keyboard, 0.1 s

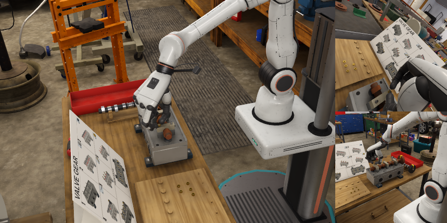R -77 806 1100, 2 100 0, -67 1 -75, 3, tips 25 49 155, 25 84 157, 9 63 94, -14 59 83, -31 57 75. Base. Camera 958, -3 56 83, 100 5 0

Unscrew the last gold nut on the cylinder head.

> d1 e5 x1 ring 0 1 1
